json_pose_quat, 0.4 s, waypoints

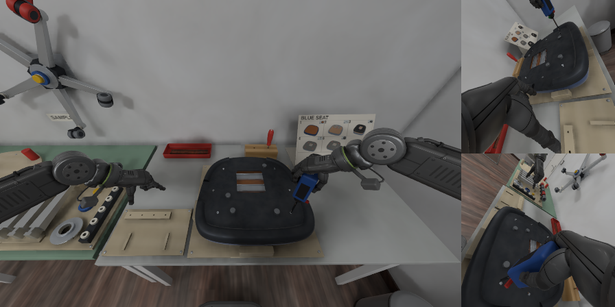R 418 -225 1062, 0 0 -100, 42 91 0, 35, tips 21 14 104, 16 63 105, 2 61 105, -11 59 101, -23 57 92. L 416 267 1010, 0 0 -100, -53 85 0, 60, tips 13 10 103, 13 -88 104, 5 -37 63, -9 -34 56, -18 -33 50. Base. Head 0 42. Camera 136 0 1443, 74 0 -67, 0 -100 0
{"right": {"position": [0.418, -0.225, 1.062], "rotation": [0.000, 0.217, 0.976, 0.001], "gripper": 0.035, "thumb": [0.021, 0.014, 0.104], "index": [0.016, 0.063, 0.105], "middle": [0.002, 0.061, 0.105], "ring": [-0.011, 0.059, 0.101], "little": [-0.023, 0.057, 0.092]}, "left": {"position": [0.416, 0.267, 1.010], "rotation": [0.001, 0.277, -0.961, 0.001], "gripper": 0.060, "thumb": [0.013, 0.010, 0.103], "index": [0.013, -0.088, 0.104], "middle": [0.005, -0.037, 0.063], "ring": [-0.009, -0.034, 0.056], "little": [-0.018, -0.033, 0.050]}, "base": [0.000, 0.000, 0.000], "head": [-0.001, 0.732]}

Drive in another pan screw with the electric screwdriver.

{"right": {"position": [0.417, -0.202, 1.094], "rotation": [-0.001, 0.250, 0.968, 0.001], "gripper": 0.021, "thumb": [0.014, 0.036, 0.099], "index": [0.016, 0.049, 0.102], "middle": [0.002, 0.054, 0.103]}, "left": {"position": [0.417, 0.267, 1.010], "rotation": [0.000, 0.280, -0.960, -0.002], "index": [0.013, -0.089, 0.104], "middle": [0.006, -0.037, 0.063]}}
